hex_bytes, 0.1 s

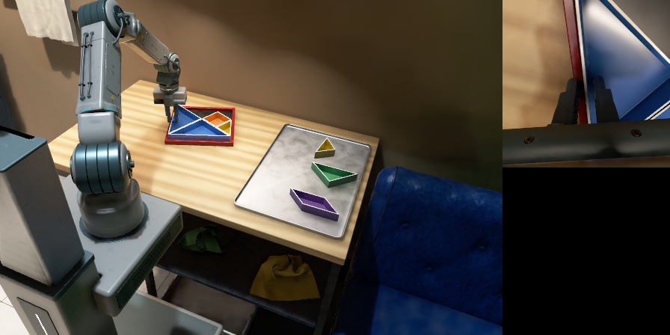R -258 801 1274, 2 100 0, 100 -2 1, 16. Base. Camera 834, 3 63 78, 100 -4 0

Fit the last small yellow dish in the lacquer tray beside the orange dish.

7FB800794800800800DB0800800800
